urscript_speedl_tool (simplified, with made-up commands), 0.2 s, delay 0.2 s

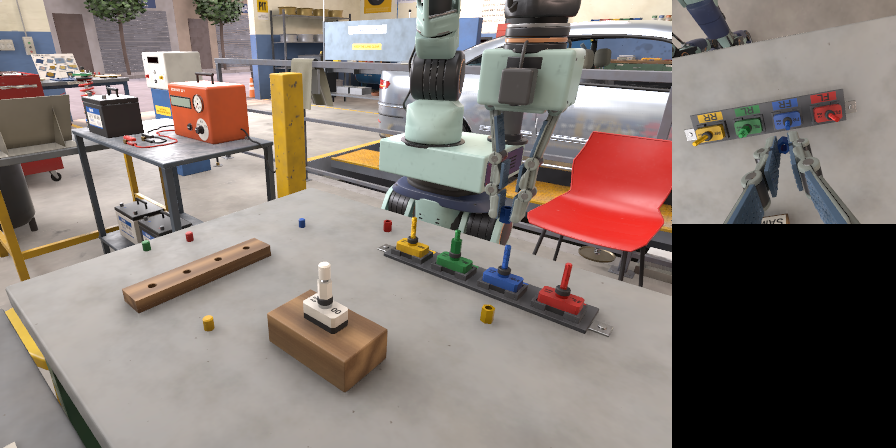R 219 188 503, 1 100 1, 79 0 -61, 13. Base. Camera 1201, 0 39 92, 100 1 0

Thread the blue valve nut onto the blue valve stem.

speedl(in_tool([0.001, 0.002, 0.046, 0.00, 0.00, -0.03]), a=5)
rq_move(254)
set_base([0.000, 0.000, 0.00])
